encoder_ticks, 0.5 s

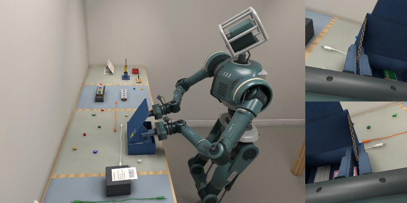R joints 37 33 -73 110 -27 -74 -95, 529 -112 129, 95 -4 -31, -5 -100 -1, 11. L joints 40 30 -79 105 -34 -73 -88, 540 89 133, 98 1 -21, 2 -100 3, 2. Torso joints 447. Base. Camera 676 1174 906, -14 -88 -46, -99 13 6
2469,2420,1213,3295,1746,1210,972,11,2505,2388,1149,3239,1664,1222,1050,2,447,0,0,2048

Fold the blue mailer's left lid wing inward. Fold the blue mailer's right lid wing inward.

2469,2424,1211,3301,1748,1212,967,26,2503,2389,1147,3237,1664,1230,1055,3,447,0,0,2048
